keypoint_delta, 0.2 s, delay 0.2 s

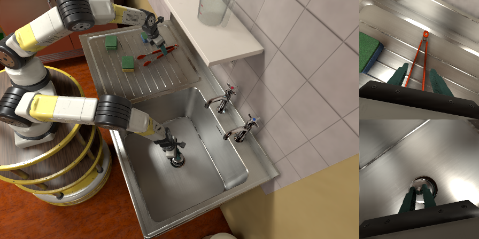R 126 1143 449, 40 92 0, -1 0 -100, 19. L -3 882 1011, 33 91 26, 62 0 -79, 58. Camera 1201, 10 85 51, 99 -12 0

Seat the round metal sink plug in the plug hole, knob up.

R501534490501500481501500519 L503518504500500499501500499
